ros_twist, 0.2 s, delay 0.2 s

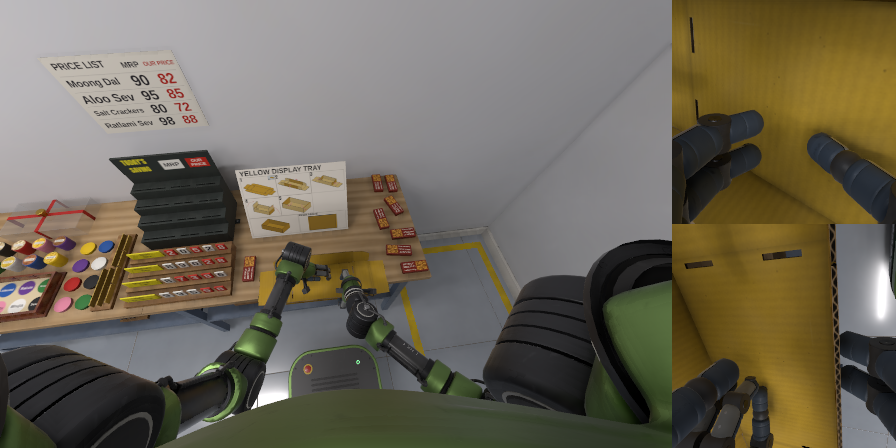R 365 -66 65, 36 16 -92, -93 9 -35, 59, tips 0 -37 145, 12 40 147, -12 40 147. L 429 4 31, 2 -56 -83, 0 83 -56, 27, tips 0 23 145, 12 -21 147, -12 -21 147. Base. Camera 95 -10 946, 53 -6 -85, -12 -99 0

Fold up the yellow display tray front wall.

right_twist: {linear: {x: -0.003, y: 0.000, z: 0.014}, angular: {x: 0.00, y: 0.07, z: 0.03}}
right_gripper: {position: 0.040}
right_thumb: {thumb_x: 0.000, thumb_y: 0.000, thumb_z: 0.000}
right_index: {index_x: 0.000, index_y: -0.005, index_z: 0.002}
right_middle: {middle_x: 0.000, middle_y: 0.000, middle_z: 0.000}
left_twist: {linear: {x: 0.002, y: 0.001, z: -0.001}, angular: {x: 0.00, y: 0.00, z: 0.00}}
left_gripper: {position: 0.054}
left_thumb: {thumb_x: 0.000, thumb_y: -0.009, thumb_z: 0.001}
left_index: {index_x: 0.000, index_y: 0.000, index_z: 0.000}
left_middle: {middle_x: 0.000, middle_y: 0.000, middle_z: 0.000}
cmd_vel: {linear: {x: 0.000, y: 0.000}, angular: {z: 0.00}}
